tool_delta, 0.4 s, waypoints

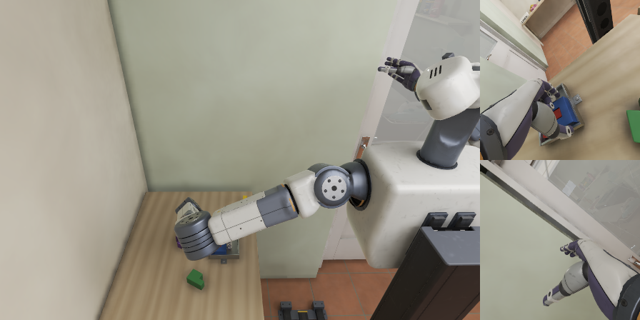R 524 294 1028, -81 -7 58, 58 -2 81, 96, tips 15 -12 123, 21 106 124, 4 106 125, -13 107 122, -28 104 102. L -67 933 732, -1 100 3, -100 -1 -3, 48, tips 15 -4 124, 15 -90 125, 6 -44 74, -10 -40 64, -21 -39 59. Camera 984, 1 57 82, 100 -2 0

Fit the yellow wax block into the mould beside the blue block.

R500500500 L473487472501496500506t500504500i500496500m500500499r500500502l500500500
